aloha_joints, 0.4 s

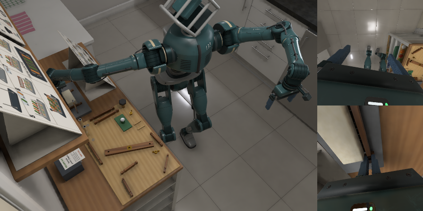R joints 132 89 81 52 61 56 -145, -185 -753 51, -18 -4 -98, 22 -98 0, 9. L joints 129 26 -119 65 124 -97 32, 540 210 391, 0 0 -100, 0 -100 0, 110. Torso joints 406. Base. Camera 1032 -583 1403, -54 22 -81, 37 93 1
[2.245, 0.461, -2.070, 1.131, 2.171, -1.691, 0.553, 1.00, 2.311, 1.553, 1.405, 0.906, 1.067, 0.979, -2.539, 0.08, 0.406, 0.000, 0.000, 0.000]

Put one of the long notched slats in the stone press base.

[2.245, 0.461, -2.070, 1.131, 2.171, -1.692, 0.553, 1.00, 2.312, 1.553, 1.406, 0.906, 1.066, 0.977, -2.539, 0.22, 0.406, 0.000, 0.000, 0.000]
